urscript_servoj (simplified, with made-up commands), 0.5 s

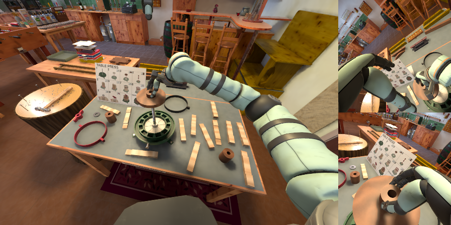R joints 77 39 -49 95 84 -77 87, 554 26 302, -9 47 -88, 98 20 1, 34, tips 13 16 104, 20 62 105, 5 63 105. L joints 146 41 -89 74 140 -107 98, 465 5 589, 0 0 -100, -100 0 0, 81, tips 13 10 103, 18 -89 104, 3 -90 105. Torso joints 249. Base. Head -7 40. Camera 128 1 617, 68 -10 -73, -12 -99 2
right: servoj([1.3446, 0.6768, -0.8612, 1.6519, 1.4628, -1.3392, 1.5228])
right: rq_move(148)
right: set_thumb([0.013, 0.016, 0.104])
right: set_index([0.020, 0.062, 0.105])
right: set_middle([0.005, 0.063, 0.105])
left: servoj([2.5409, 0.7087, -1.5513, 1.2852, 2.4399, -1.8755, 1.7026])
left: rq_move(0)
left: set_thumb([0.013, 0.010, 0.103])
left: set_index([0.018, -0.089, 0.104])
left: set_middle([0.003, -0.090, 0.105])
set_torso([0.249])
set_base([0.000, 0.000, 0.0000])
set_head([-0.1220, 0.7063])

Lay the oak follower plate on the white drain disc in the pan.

right: servoj([1.2997, 0.6640, -0.8787, 1.6537, 1.4022, -1.3026, 1.5112])
right: rq_move(195)
right: set_thumb([0.015, 0.048, 0.093])
right: set_index([0.018, 0.047, 0.101])
right: set_middle([0.006, 0.046, 0.099])
set_base([0.000, 0.000, 0.0002])
